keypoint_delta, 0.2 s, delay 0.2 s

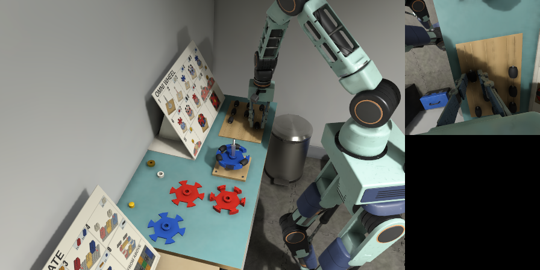R 223 962 1218, 0 100 0, -99 0 16, 31. Base. Camera 996, 0 65 76, 100 0 0

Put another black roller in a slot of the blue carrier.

R500500500470500505530500495
